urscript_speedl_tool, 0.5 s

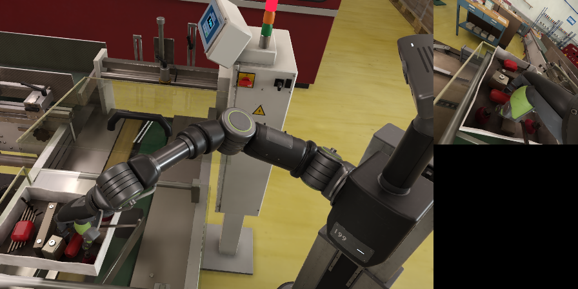R -253 670 407, -3 98 -17, -93 3 36, 23, tips 16 24 113, 18 76 113, 6 50 71, -12 46 64, -25 44 58. Camera 692, 5 67 74, 100 -8 0

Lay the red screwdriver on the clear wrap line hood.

speedl(in_tool([0.000, 0.000, 0.000, 0.00, 0.00, 0.00]), a=5)
rq_move(207)
set_thumb([0.000, 0.013, 0.000])
set_index([0.001, -0.002, 0.000])
set_middle([0.000, 0.000, 0.000])
set_ring([0.000, 0.000, 0.000])
set_little([0.000, 0.000, 0.000])
